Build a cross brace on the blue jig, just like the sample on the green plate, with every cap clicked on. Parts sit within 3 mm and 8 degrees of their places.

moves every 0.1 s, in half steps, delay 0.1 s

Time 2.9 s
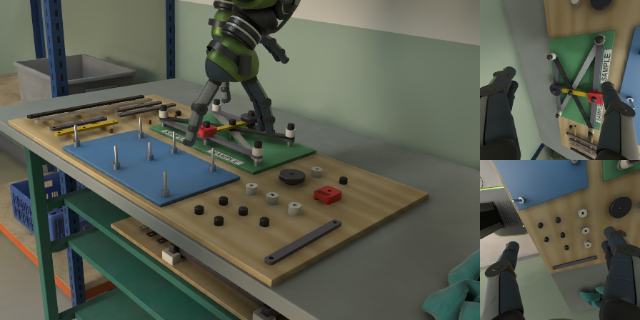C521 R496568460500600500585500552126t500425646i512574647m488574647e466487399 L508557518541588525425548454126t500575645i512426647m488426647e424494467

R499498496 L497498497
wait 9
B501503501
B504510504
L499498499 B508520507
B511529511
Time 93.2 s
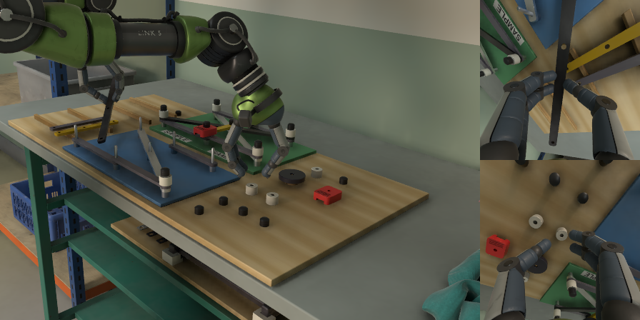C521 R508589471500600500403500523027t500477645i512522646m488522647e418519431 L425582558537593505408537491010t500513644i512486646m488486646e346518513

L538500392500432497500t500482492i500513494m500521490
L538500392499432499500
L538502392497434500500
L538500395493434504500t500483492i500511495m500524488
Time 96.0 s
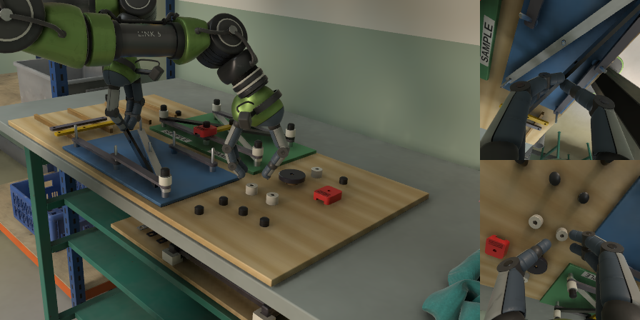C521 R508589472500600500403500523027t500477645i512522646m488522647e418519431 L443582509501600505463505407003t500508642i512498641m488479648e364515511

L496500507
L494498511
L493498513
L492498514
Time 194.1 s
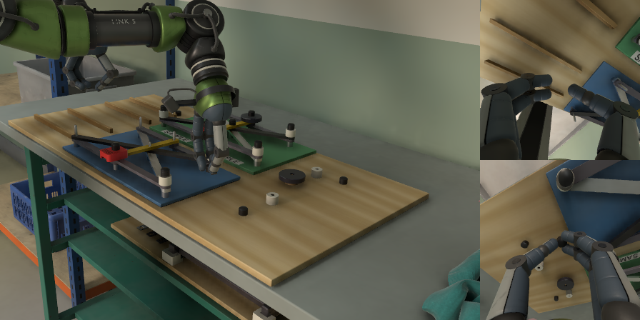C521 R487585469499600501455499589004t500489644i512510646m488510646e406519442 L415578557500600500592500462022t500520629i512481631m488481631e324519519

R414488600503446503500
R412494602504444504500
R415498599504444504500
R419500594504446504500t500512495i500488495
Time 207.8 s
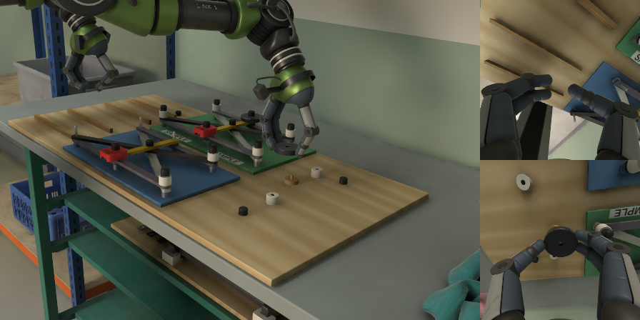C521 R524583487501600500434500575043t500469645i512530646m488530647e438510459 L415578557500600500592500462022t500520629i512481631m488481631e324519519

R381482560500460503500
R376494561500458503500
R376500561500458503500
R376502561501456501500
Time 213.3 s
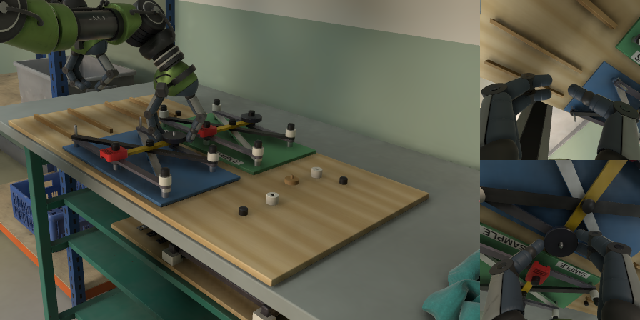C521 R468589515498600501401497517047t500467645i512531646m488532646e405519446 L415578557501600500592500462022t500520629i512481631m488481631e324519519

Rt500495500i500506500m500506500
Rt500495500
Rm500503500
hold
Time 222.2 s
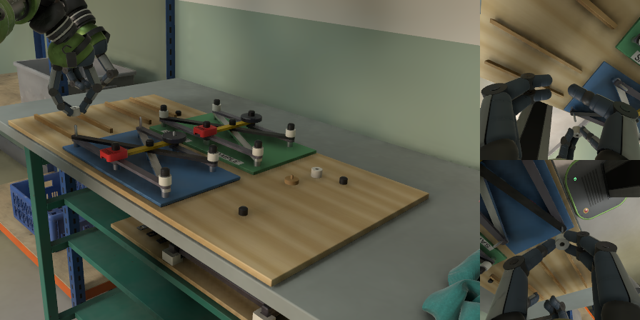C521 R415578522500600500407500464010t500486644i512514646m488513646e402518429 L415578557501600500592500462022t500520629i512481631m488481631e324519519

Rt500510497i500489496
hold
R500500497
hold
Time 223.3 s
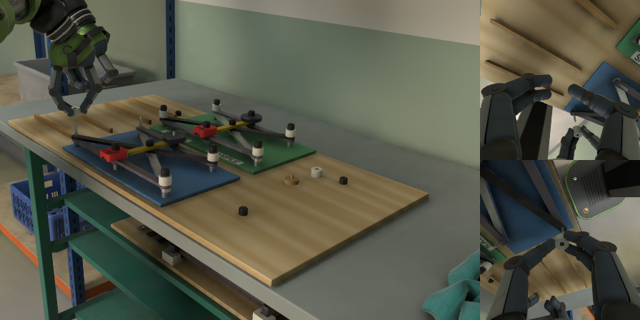C521 R415578522500600500407500464011t500486645i512514646m488513646e402519429 L415578557501600500592500462022t500520629i512481631m488481631e324519519

Re500528500 Le500528500
Re499534501 Le501534501
Re500538503 Le501538501
R499498499e500544503 Le503544503
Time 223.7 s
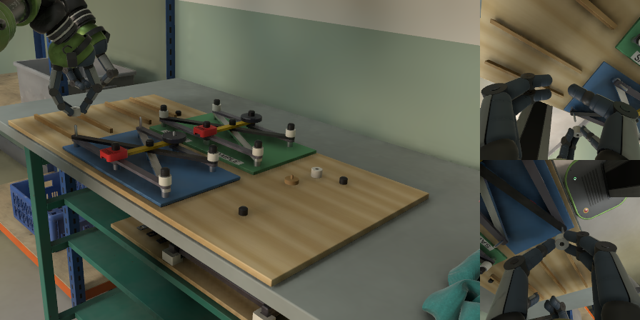C521 R415578522500600500407500464011t500486645i512514646m488513646e402524429 L415578557501600500592500462022t500520629i512481631m488481631e324524519

Re500548506 Le504546501
Re500550506 Le506550503
Re500550508 Le507550504
Re499550510 Le509550506
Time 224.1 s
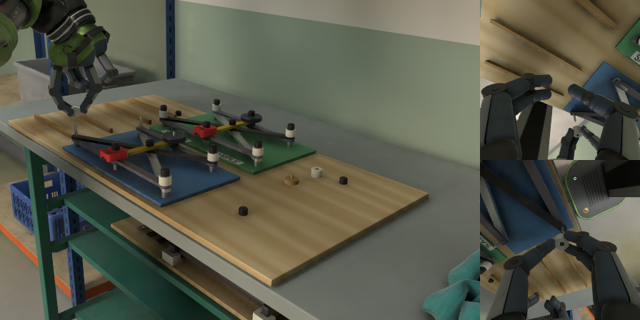C521 R415578522500600500407500464011t500486645i512514646m488513646e402532430 L415578557501600500592499462022t500520629i512481631m488481631e325532520

Re500550511 Le509550506
Re499550513 Le510550507
Re499550513 Le513550507
Re500548514 Le513546507
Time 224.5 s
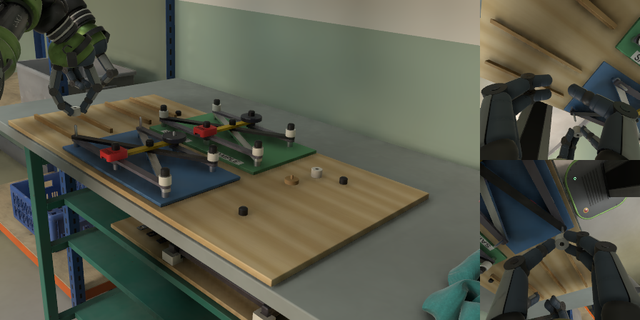C521 R415578522500600500407500464011t500486645i512514646m488513646e402541431 L415578557501600500592499462022t500520629i512481631m488481631e326541520

R499500499e500544514 Le513542507
Re499538513 Le510536507
Re500532511 Le510530507
R499500499e499524510 L499500499e509524506
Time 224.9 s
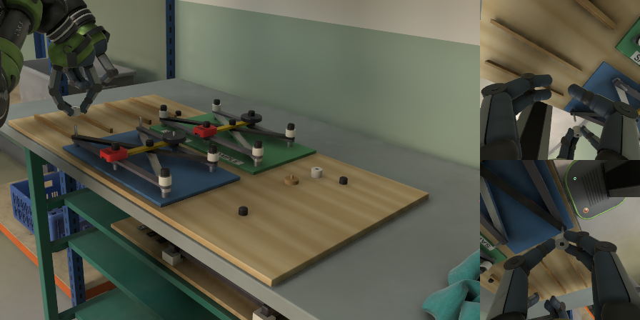C521 R415578522500600500407500464011t500486645i512514646m488513646e402549434 L415578557501600500592500462022t500520629i512481631m488481631e328549522

Re499518507 Le507518504
hold
hold
hold
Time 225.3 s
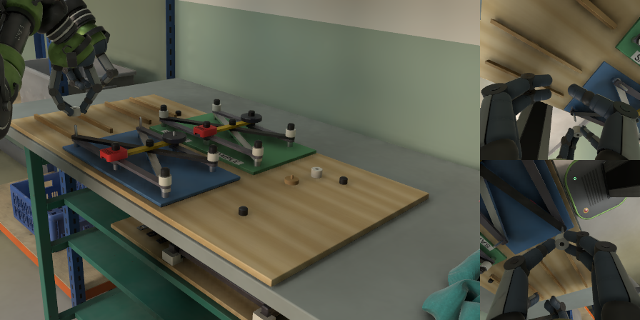C521 R415578522500600500407500464011t500486645i512514646m488513646e402553435 L415578557501600500592500462022t500520629i512481631m488481631e329553522

R500504497500496503500
R500510497499492504500
R500514494499488504500
R500516494499486504500
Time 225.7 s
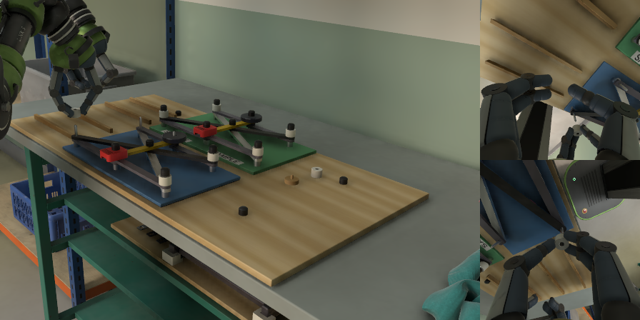C521 R415579522499600499408498461011t500486645i512514646m488513646e402553435 L415578557501600500592500462022t500520629i512481631m488481631e329553522

R500516494497486506500
R500514494499488504500
Rt500511495m500492497
hold
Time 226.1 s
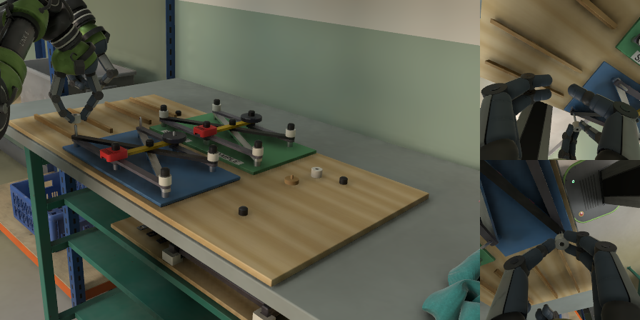C521 R415582521496600498411495454011t500486645i512514646m488513646e402553432 L415578557500600500592500462022t500520629i512481631m488481631e329553522

hold
hold
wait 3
R499500499
R497504500
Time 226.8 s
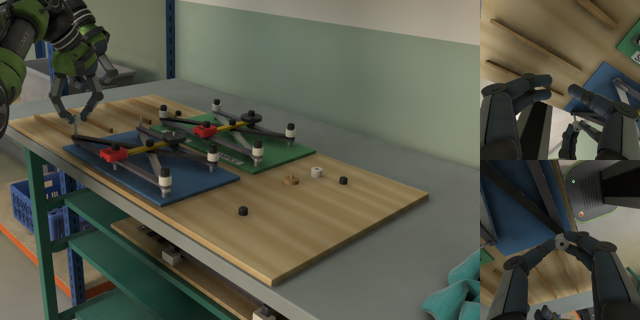C521 R415582521496600498412495454010t500486645i512514646m488513646e402553432 L415578557500600500592500462022t500520629i512481631m488481631e329553522

R497506500
R497506500
R499504499
R500504497
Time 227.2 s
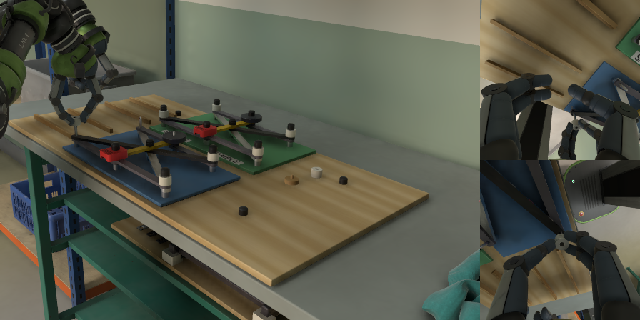C521 R415583521496600498411495454010t500486645i512514646m488513646e402553432 L415578557500600500592500462022t500520629i512481631m488481631e329553522

R501502499
R500502500
hold
R497500500
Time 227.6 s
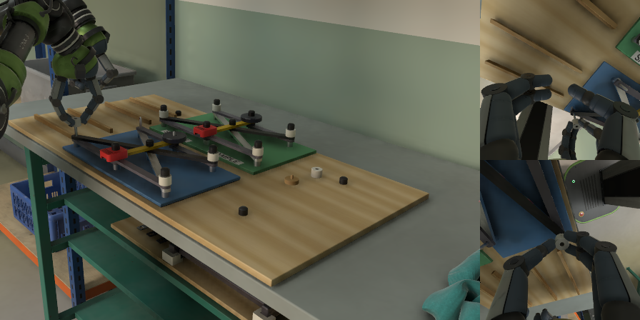C521 R415583521496600498412495454010t500486644i512514646m488514646e402553432 L415578557500600500592500462022t500520629i512481631m488481631e329553522

R497500500
R497502497
hold
R499504499
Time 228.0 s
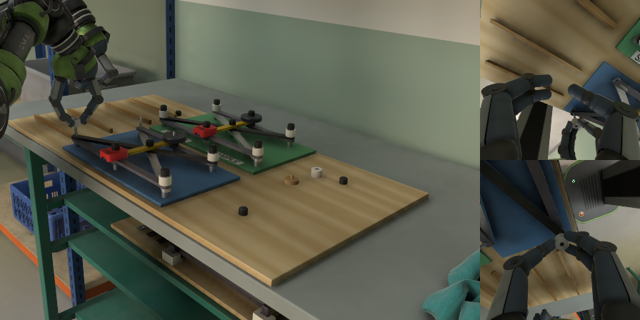C521 R415584521496600498412495454010t500486644i512514646m488513646e402553432 L415578557500600500592500462022t500520629i512481631m488481631e329553522

R499506499
R499508499
R500510497
R499510499
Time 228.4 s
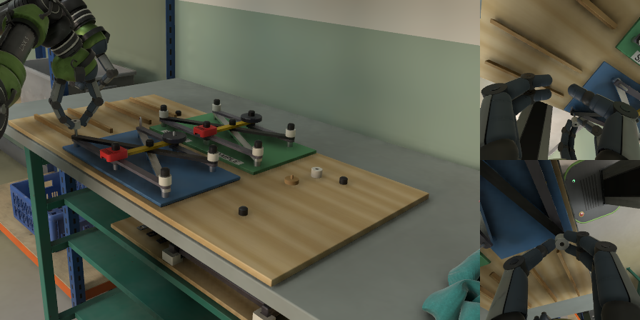C521 R415585521496600498412495454010t500486644i512514646m488513646e402553431 L415578557501600500592500462022t500520629i512481631m488481631e329553522

R499512499
R499510499
R499510499
R500510500
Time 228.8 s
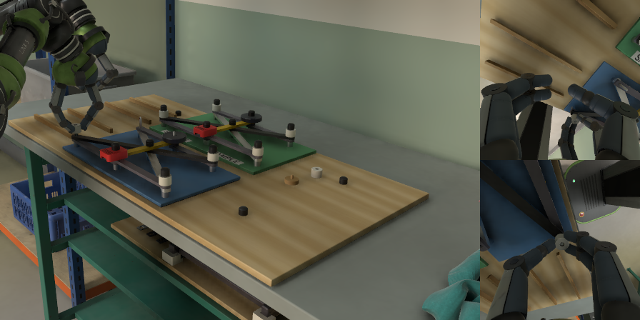C521 R415587521496600498412495454010t500486644i512514646m488513646e402553431 L415578557500600500592500462022t500520629i512481631m488481631e329553522

R500510500
R499508499
hold
R499502499
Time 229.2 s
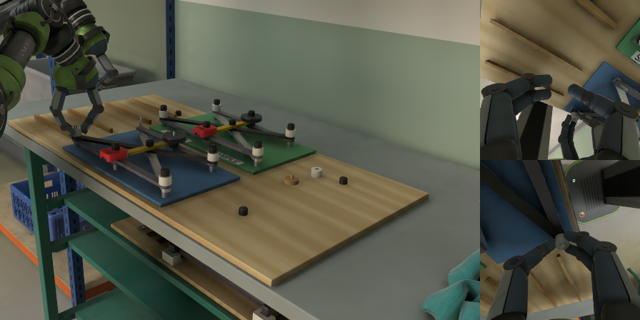C521 R415589521496600498411495454010t500486644i512514646m488514646e402553430 L415578557500600500592500462022t500520629i512481631m488481631e329553522

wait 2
Lt500503503i500498502m500498502
Lt500515512i500486511m500486511
Lt500534518i500466517m500466517
Lt500546513i500458513m500458513
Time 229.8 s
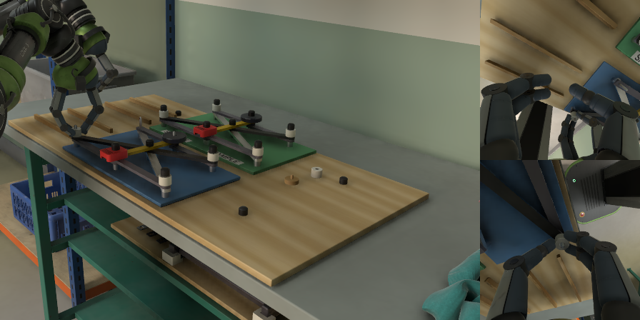C521 R415589521496600498412495454010t500486644i512514646m488514646e402553430 L415578557500600500592500462025t500522631i512480632m488480632e329553522

Lt500538504i500464505m500464505
Lt500522499
Lt500510498i500487498m500487498
hold
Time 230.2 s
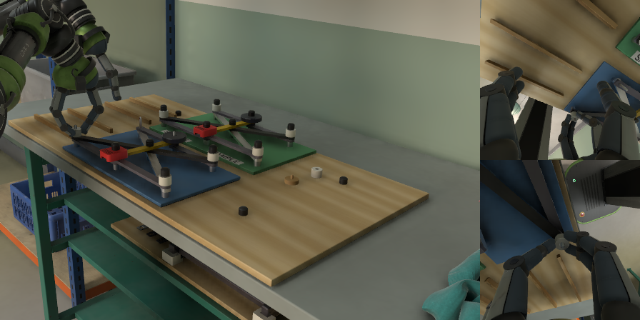C521 R415589521496600498412495454010t500486644i512514646m488514646e402553430 L415578557500600500592500462121t500571646i512433648m488433648e329553522

hold
Rt500505498i500494498m500496499 Lt500492500i500509500m500509500
Rt500499500i500499500m500499500 Lt500488500i500512500m500512500
Rt500499500i500502500m500501500 Lt500489500i500511500m500511500
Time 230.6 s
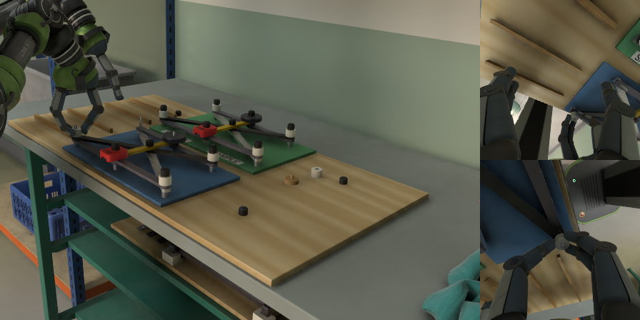C521 R415589521496600498412495454011t500486644i512514646m488514646e402553430 L415578557501600500592500462126t500573646i512429647m488429647e329553522

Rt500498500i500503500m500503500 Lt500489499i500510499m500510499
Rt500497500i500504500m500504500 Lt500489500i500511500m500511500
Rt500494500i500506500m500507500 Lt500489500i500511500m500511500
Lt500488500i500512500m500512500
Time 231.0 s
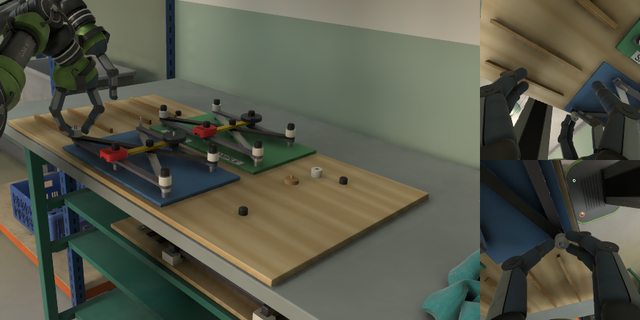C521 R415589521496600498412495454015t500484645i512517647m488516646e402553430 L415578557501600500592500462100t500559646i512443647m488443647e329553522

Ri500503500 Lt500489500i500511500m500511500
Rt500498501 Lt500489500i500511500m500512500
Lt500488500i500512500m500512500
Lt500488500i500512500m500512500
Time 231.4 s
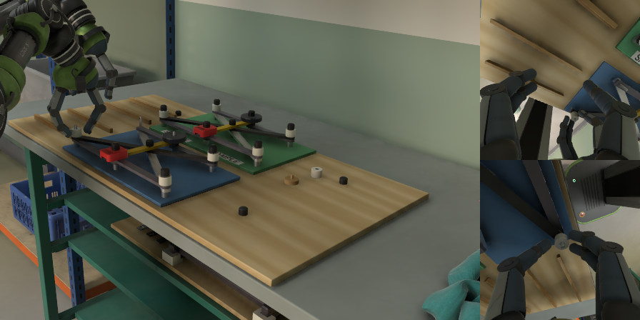C521 R415589521496600498412495454027t500478645i512522647m488522646e402553430 L415578557501600500592500462069t500544646i512458647m488458647e329553522

Lt500488500i500512500m500512500
Lt500488500i500512500m500512500
Lt500487500i500513500m500512500
Lt500497499i500503499m500503499
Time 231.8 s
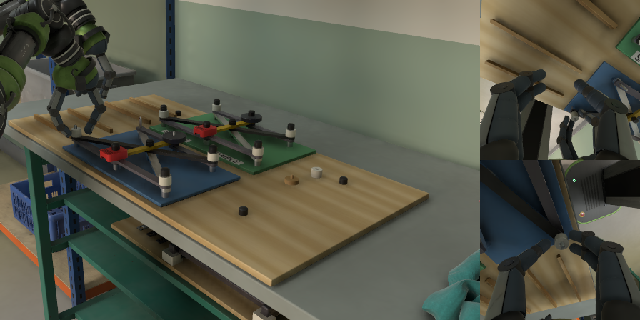C521 R415589521496600498412495454028t500477646i512522647m488522646e402553430 L415578557500600500592500462040t500529646i512472647m488472647e329553522

Lt500492497i500507498m500507498
Lt500498499i500502499m500502499
Lt500492498i500506499m500506499
Lt500489497i500508498m500508498
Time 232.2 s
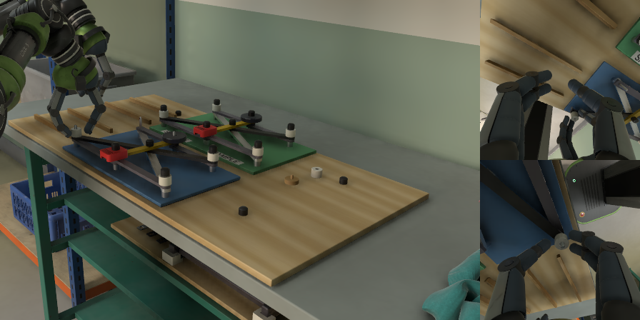C521 R415589521496600498412495454028t500477646i512522647m488522646e402553430 L415578557500600500592500462023t500520644i512480646m488480646e329553522

Lt500487496i500510497m500509497
Lt500503502i500498501m500498501
Lt500509504m500495503
R499492499 L506500503500502500500t500509504i500494503
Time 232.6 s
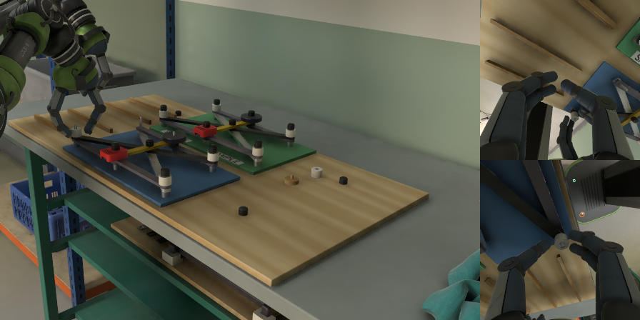C521 R415589521496600498412495454028t500477646i512522647m488522646e402553430 L415578557500600500592500462006t500510642i512487644m488487644e329553522

R499478499 L516502510500508500500
R510462496500502500500 L534504522500516500500
R530448493499506501500 L553506535500524500500
R562448485500514500500 L574508547500534500500
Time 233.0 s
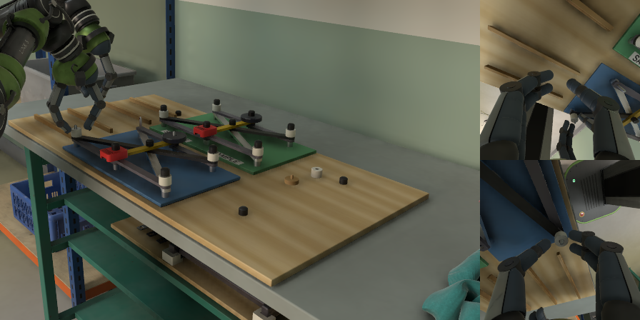C521 R416586521496600498411495454028t500477646i512522647m488522646e402553431 L418578559500600500590500457021t500519646i512481647m488482647e333553524

R594460478500522500500 L591512561500542500500
R621474470500526497500 L606514569500548500500
R634486468500530497500 L613514573500552500500
R638494467500532497500 L613514573501552499500
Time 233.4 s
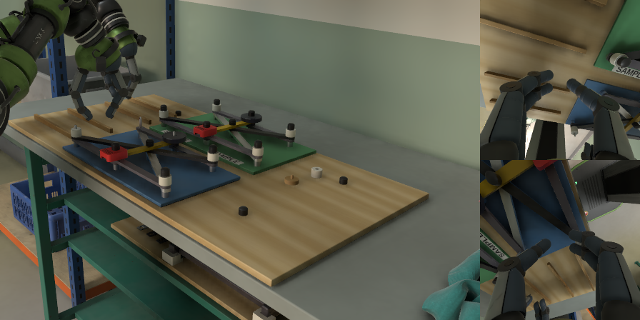C521 R431578518495600499407495464028t500477646i512522647m488522646e400553433 L433581570500600500577500437021t500519646i512481647m488482647e350549536

R641498467500532497500 L613516573501550499500
R641498467499532496500 L603520567501546499500
R640498466499532496500 L587522557501540499500
R641498467499532496500 L561524540501530499500
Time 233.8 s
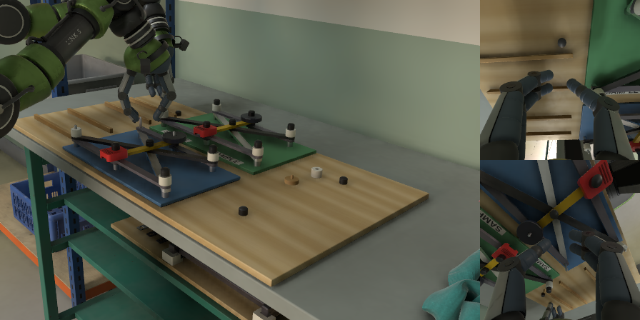C521 R456578512495600500401495484028t500477646i512522647m488522646e402553440 L454584583499600500553500415021t500519646i512481647m488482647e373535551

R641500467499532496500 L536526524501518499500
R641500467499532496500 L513524510500510500500
R640498466499532496500 L503514503
R641498467501532496500
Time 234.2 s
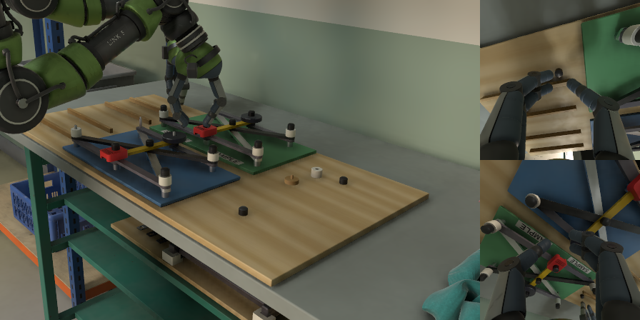C521 R482578507496600500400496504028t500477646i512522647m488522646e411552449 L463589589499600500541500409021t500519646i512481647m488482647e384524558

R641498467501532496500
R641500467499532496500
R640500468499532496500
R638504470499532496500
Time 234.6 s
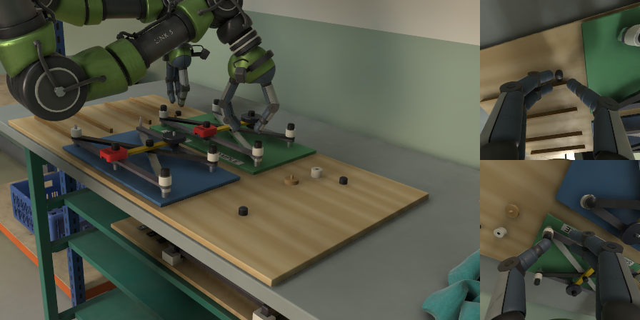C521 R508578501497600501403497524028t500477646i512522647m488522646e425548457 L463590589499600500540500408021t500519646i512481647m488482647e384523558

R635512470499530496500
R618526473499528496500
R593542479500522497500
R561550486500514497500
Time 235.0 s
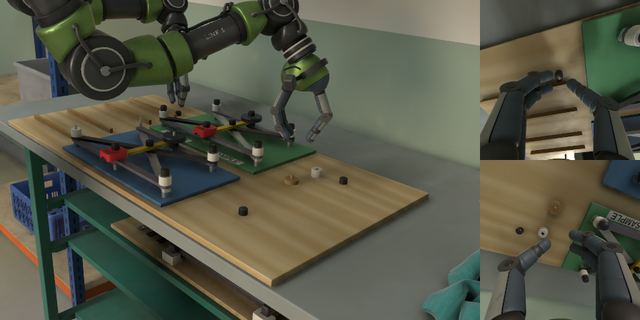C521 R533580495498600500409498542028t500477646i512522647m488522646e443541462 L463590589499600500540500408021t500519646i512481647m488482647e384523558

R531548494
R510536498
hold
hold
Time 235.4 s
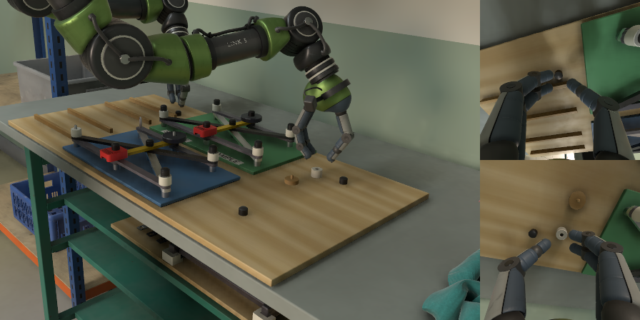C521 R542589493499600500412499547028t500477646i512522647m488522646e449537463 L463590589499600500540500408021t500519646i512481647m488482647e384523558

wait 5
R497498500
hold
R496498501
hold
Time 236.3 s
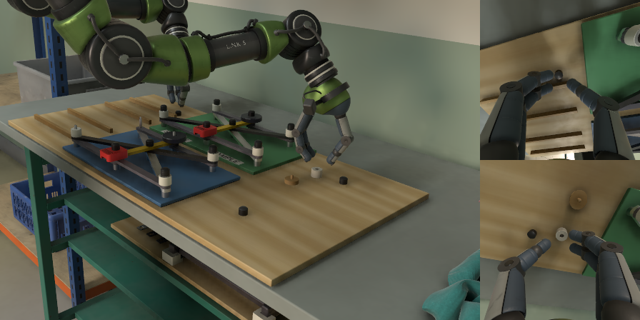C521 R541590493499600500412499547028t500477646i512522647m488522646e448537463 L463590589499600500540500408021t500519646i512481647m488482647e384523558

hold
hold
R496506499500502500500
R496514499
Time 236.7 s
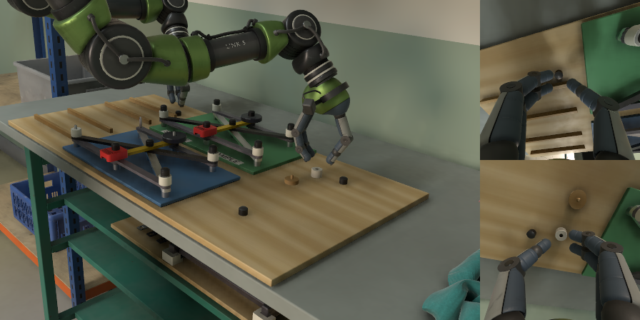C521 R541590494500600500412499547028t500477646i512522647m488522646e448537463 L463590589499600500540500408021t500519646i512481647m488482647e384523558

R496524499
R497528500499502499500
R497528500
R497522500
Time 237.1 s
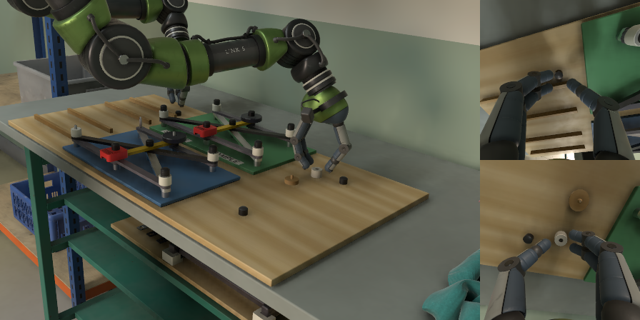C521 R541595494499600500412500548028t500477646i512522647m488522646e448537463 L463590589499600500540500408021t500519646i512481647m488482647e384523558

hold
hold
hold
R497498500t500505500i500496500m500496500
Rt500506500i500495500m500495500
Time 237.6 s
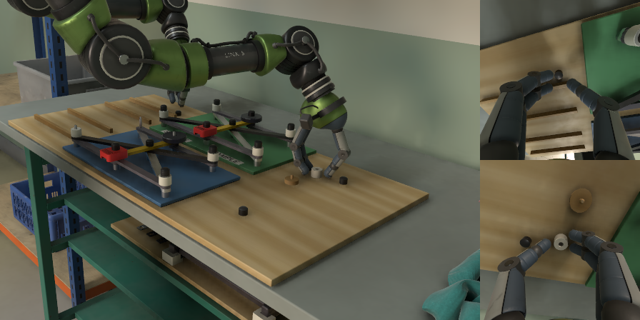C521 R541597494500600499413500549028t500477646i512522647m488522646e448537463 L463590589499600500540500408021t500519646i512481647m488482647e384523558

Rt500506500i500495500
Rt500506500i500495500m500495500
Rt500506500i500495500m500495500
Rt500501500i500499500m500495500
